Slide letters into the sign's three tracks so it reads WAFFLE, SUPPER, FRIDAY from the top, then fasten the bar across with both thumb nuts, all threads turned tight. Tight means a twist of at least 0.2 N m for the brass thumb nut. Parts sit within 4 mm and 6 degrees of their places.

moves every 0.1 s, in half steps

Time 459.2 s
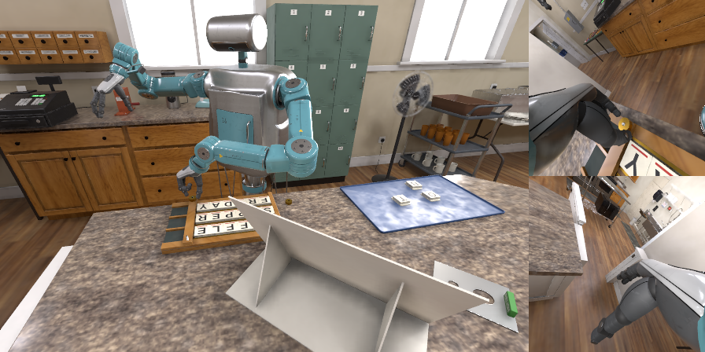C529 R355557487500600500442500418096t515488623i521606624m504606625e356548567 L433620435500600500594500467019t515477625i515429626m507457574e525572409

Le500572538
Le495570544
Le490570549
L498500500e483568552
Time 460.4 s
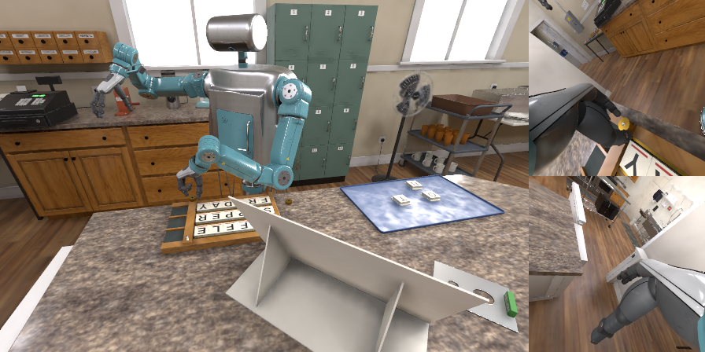C529 R355557487500600500442500418096t515488623i521606624m504606625e356548567 L433620435500600501595500467019t515477625i515429626m507457574e511608447

hold
hold
L502488500
L506478501500504500500e503492482
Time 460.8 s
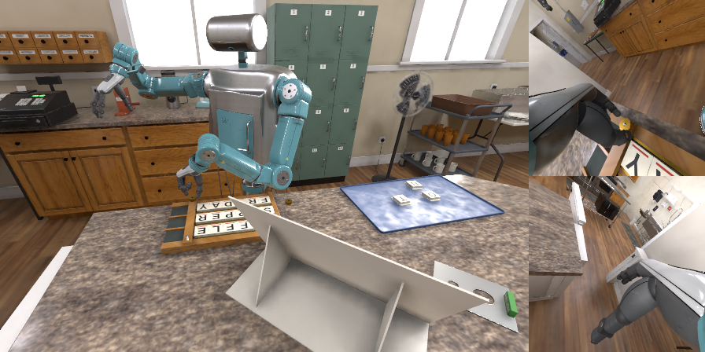C529 R355557486500600500442500418096t515488623i521606624m504606625e356548567 L433619435500600500595500467019t515477625i515429626m507457574e510608448

L530474503500512500500e529488462
L558480505500524500500e557486451
L588492508500536500500e585486451
L606502509500542500500e604480458
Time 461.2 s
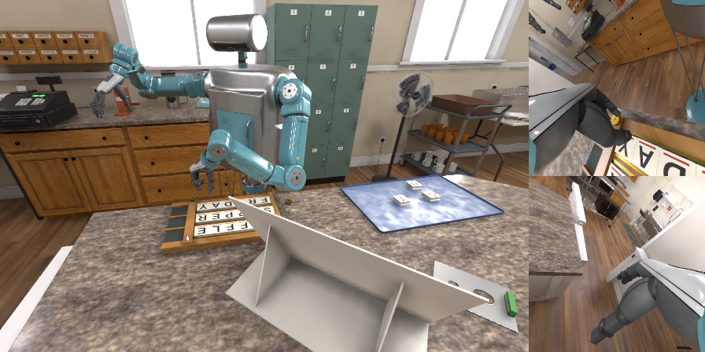C529 R355557486500600500442500418096t515488623i521606624m504606625e356548567 L448615436500600499586500449019t515477625i515429626m507457574e521606439

L615508513502546500500e616472462
L615508513502548498500e609472475
L615510513502548498500e604464483
L615508513502548498500e606456487
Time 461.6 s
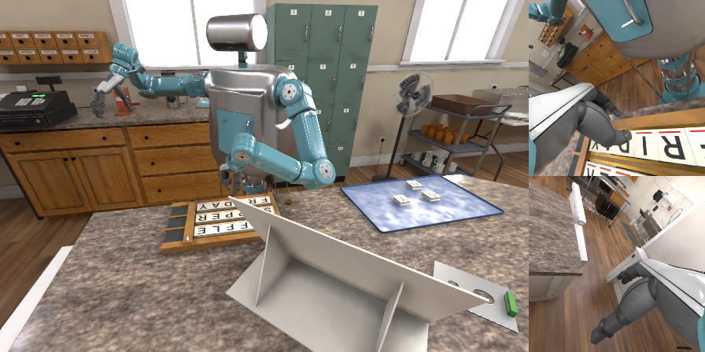C529 R355557486500600500442500418096t515488623i521606624m504606625e357547567 L472617438500600499563500423019t515477625i515429626m507457574e544599433

L618508511502546498500
L616508511502546498500
L615508513500548498500e597432500
L615508513500548500500e597420502
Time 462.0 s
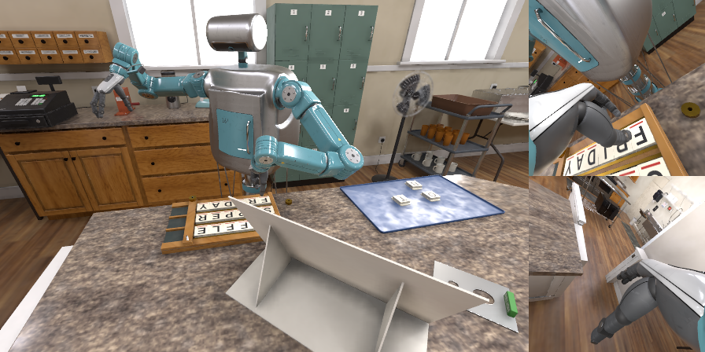C529 R355557486500600500442500418096t515488623i521606624m504606625e357548567 L497618441500600499534499406019t515477625i515429626m507457574e566588432

L616512511502546500500e585420512
L608518512502544498500
L584520510500534498500
L556522507500524498500
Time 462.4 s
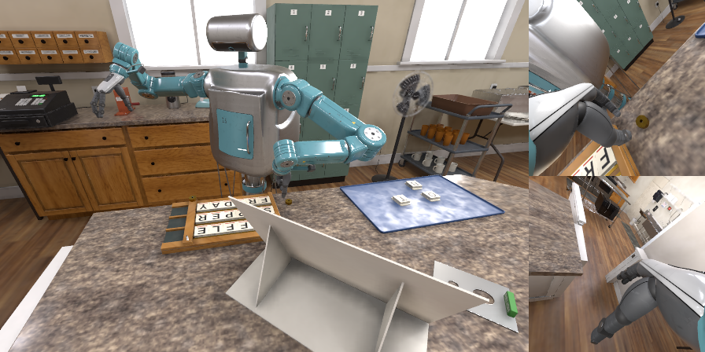C529 R355557487500600500442500418096t515488623i521606624m504606625e356548567 L517622442499600500506500400019t515477625i515429626m507457574e582572435

L528514503
L510504500
hold
hold
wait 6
